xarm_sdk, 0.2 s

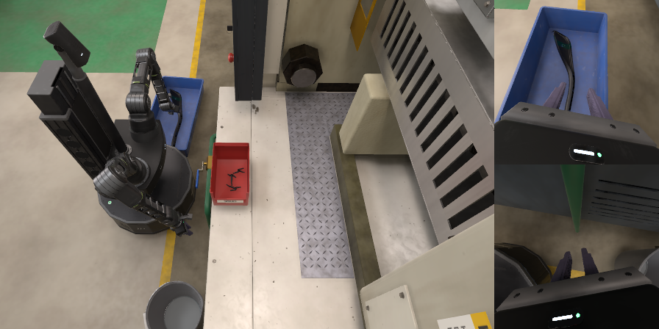R 336 -383 389, 25 6 -97, 38 -92 4, 24. L 119 589 241, 1 59 -81, 98 -17 -11, 50. Camera 627 -937 1937, 1 53 -85, 100 0 1
right.set_servo_cartesian([336.2, -382.9, 388.8, 177.6, -14.9, 23.2])
right.set_gripper_position(187)
left.set_servo_cartesian([118.6, 589.2, 241.1, -172.3, -35.4, 75.9])
left.set_gripper_position(386)

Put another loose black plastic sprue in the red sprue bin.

right.set_servo_cartesian([336.3, -383.2, 388.4, 177.6, -14.8, 23.3])
left.set_servo_cartesian([122.6, 584.2, 271.3, -177.8, -29.4, 79.0])
